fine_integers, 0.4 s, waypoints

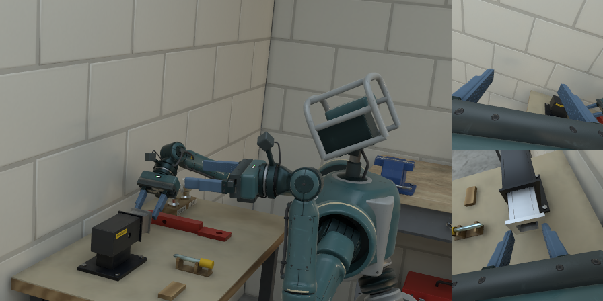R 574 -4 99, 13 74 -66, 98 -18 -1, 48. L 332 464 369, 100 -6 -7, -6 -100 4, 110. Base. Camera 73 1705 733, 16 -96 -24, -98 -19 9
57428,-434,9944,-18969,-15724,-8466,4801,33158,46376,36898,22458,-183,20915,11000,0,0,0

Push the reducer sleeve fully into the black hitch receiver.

57920,2084,9858,-18989,-15674,-8617,4801,33162,46384,36894,22457,-182,20914,11000,39,33,7
